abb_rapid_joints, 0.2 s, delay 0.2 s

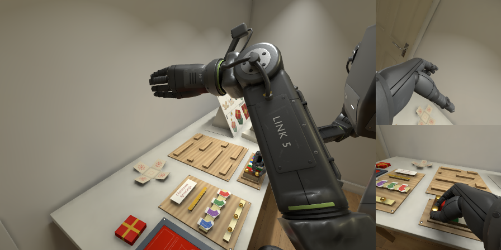R joints -14 31 -51 125 -21 -49 87, 299 -9 852, 9 56 -82, 99 -13 3, 5, tips 13 26 105, 13 50 106, 5 37 57, -8 35 51, -18 33 47. L joints 5 48 7 144 22 -66 116, 491 260 1223, 74 -61 -27, -64 -77 -1, 81, tips 13 10 103, 18 -89 104, 3 -89 105, -11 -90 102, -24 -88 86. Torso joints 818. Base. Camera 236 597 1296, 49 -76 -42, -84 -55 2
T_ROB_R: MoveAbsJ [-13.9,31.2,-50.6,124.8,-21.1,-48.5,86.5], vmax, fine, tool0;
T_ROB_R: g_MoveTo 4.7;
T_ROB_R: Set_thumb [12.6,26.2,104.5];
T_ROB_R: Set_index [13.3,49.9,105.9];
T_ROB_R: Set_middle [5.2,37.0,57.2];
T_ROB_R: Set_ring [-8.4,34.5,51.2];
T_ROB_R: Set_little [-18.3,33.1,46.7];
T_ROB_L: MoveAbsJ [4.9,47.7,7.1,143.9,22.2,-66.3,115.6], vmax, fine, tool0;
T_ROB_L: g_MoveTo 80.6;
T_ROB_L: Set_thumb [12.6,10.3,103.3];
T_ROB_L: Set_index [17.7,-89.0,104.3];
T_ROB_L: Set_middle [3.3,-89.5,105.3];
T_ROB_L: Set_ring [-10.6,-90.1,102.1];
T_ROB_L: Set_little [-23.7,-87.9,85.8];
Set_torso [817.6];
Set_base [0.0,0.0,0.0];

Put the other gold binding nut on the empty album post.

T_ROB_R: MoveAbsJ [-14.2,31.4,-50.5,124.6,-21.3,-48.0,86.7], vmax, fine, tool0;
T_ROB_R: g_MoveTo 0.0;
T_ROB_R: Set_thumb [14.6,32.2,103.5];
T_ROB_R: Set_index [14.1,44.2,104.4];
T_ROB_R: Set_middle [5.1,36.8,57.8];
T_ROB_R: Set_ring [-8.5,33.8,51.8];
T_ROB_R: Set_little [-17.3,34.1,45.7];
Set_base [0.1,0.0,0.0];
